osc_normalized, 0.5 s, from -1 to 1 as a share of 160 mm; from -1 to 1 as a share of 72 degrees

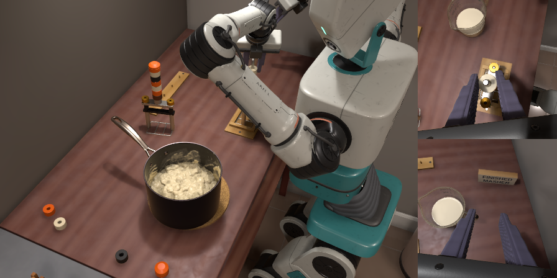R 432 -362 212, 55 -10 -83, -18 -98 0, 40. L 362 -98 211, 21 -39 -90, -88 -47 0, 28. Base. Camera -90 881 941, 38 -61 -69, -85 -53 0

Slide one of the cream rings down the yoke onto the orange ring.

[0.000, 0.000, 0.000, 0.000, 0.000, 0.000, 0.38, 0.000, 0.004, -0.109, -0.003, 0.004, -0.004, 0.37, 0.000, 0.000, 0.000]
